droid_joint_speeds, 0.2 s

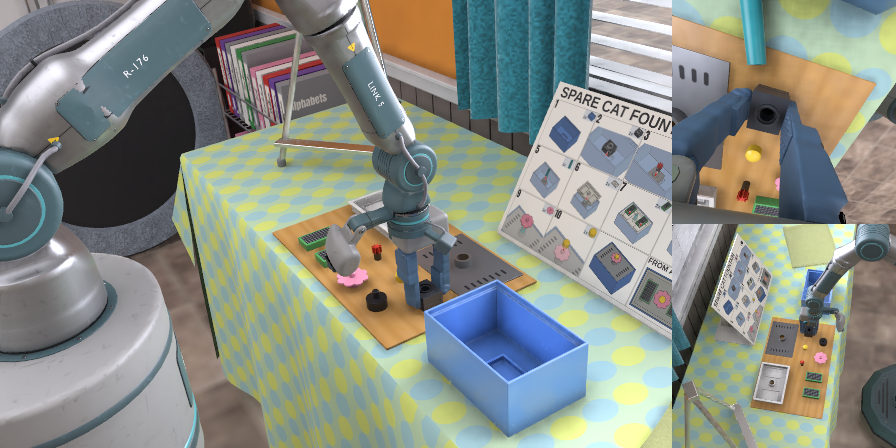R joints 1 56 103 1 22 -90, 567 -12 25, 0 1 -100, -100 4 0, 37. Torso joints 247. Camera 42 -838 726, 38 79 -49, 86 -49 -13

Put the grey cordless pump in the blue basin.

[0.00, 0.00, 0.00, 0.00, 0.00, 0.00, 1.00, 0.000]
